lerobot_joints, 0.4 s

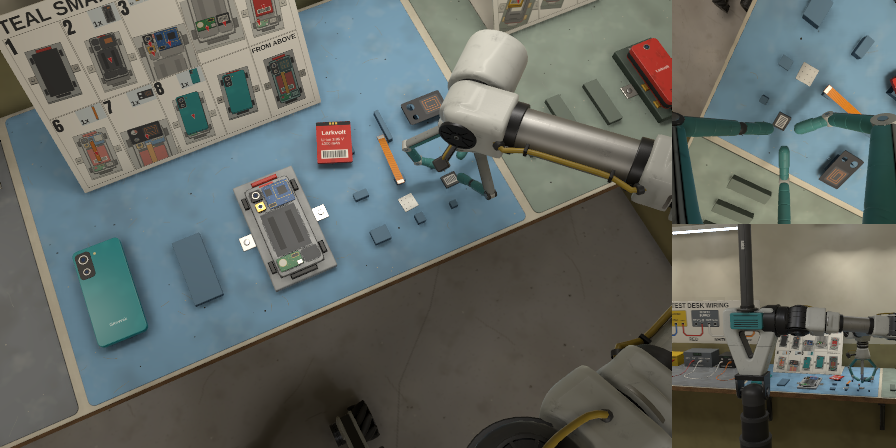R joints 66 80 -79 118 79 -79 37, 457 -436 15, 0 0 -100, 100 3 0, 31, tips 0 -22 168, 19 11 168, -19 11 168. Torso joints 359. Base. Camera 115 -80 993, 33 -14 -93, -42 -91 -1
{"j1.pos": 66.1, "j2.pos": 79.7, "j3.pos": -79.1, "j4.pos": 118.2, "j5.pos": 78.9, "j6.pos": -79.5, "j7.pos": 37.3, "grip.pos": 18, "thumb_x.pos": 0.0, "thumb_y.pos": -21.7, "thumb_z.pos": 167.6, "index_x.pos": 18.8, "index_y.pos": 10.9, "index_z.pos": 167.7, "middle_x.pos": -18.9, "middle_y.pos": 11.2, "middle_z.pos": 167.6, "t1.pos": 359.3, "forward.pos": 0.0, "left.pos": 0.0, "turn_left.pos": 0.0}

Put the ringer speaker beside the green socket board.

{"j1.pos": 63.1, "j2.pos": 78.9, "j3.pos": -80.6, "j4.pos": 117.5, "j5.pos": 75.6, "j6.pos": -75.7, "j7.pos": 37.8, "grip.pos": 18, "thumb_x.pos": 0.0, "thumb_y.pos": -21.8, "thumb_z.pos": 167.6, "index_x.pos": 18.9, "index_y.pos": 10.9, "index_z.pos": 167.6, "middle_x.pos": -18.4, "middle_y.pos": 11.2, "middle_z.pos": 168.0, "t1.pos": 359.3, "forward.pos": 0.2, "left.pos": -0.1, "turn_left.pos": 0.0}
